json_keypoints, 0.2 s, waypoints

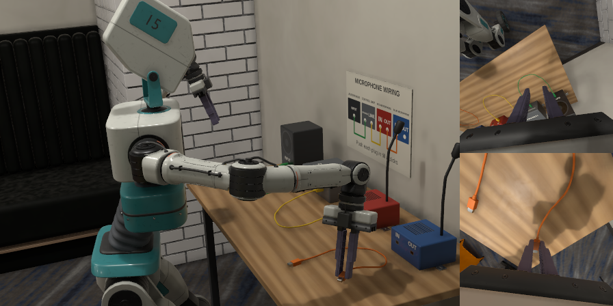R 521 -412 835, -19 -24 -95, 77 -64 0, 15. L 276 441 1049, 34 -6 -94, 17 99 0, 34. Base. Camera 148 -1707 1609, 8 95 -31, 99 -10 -7
{"right": {"points": [544.0, -383.8, 949.3, 507.6, -400.9, 834.9, 534.2, -423.2, 835.0]}, "left": {"points": [235.3, 447.8, 1161.8, 280.5, 467.1, 1049.1, 271.3, 414.2, 1049.2]}, "base": [0.0, 0.0, 0.000]}

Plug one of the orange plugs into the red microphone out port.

{"right": {"points": [543.1, -368.4, 952.3, 517.0, -395.8, 838.0, 534.8, -405.0, 837.9]}, "left": {"points": [235.1, 447.7, 1162.0, 280.4, 467.0, 1049.3, 271.2, 414.1, 1049.3]}, "base": [0.2, 0.0, 0.000]}
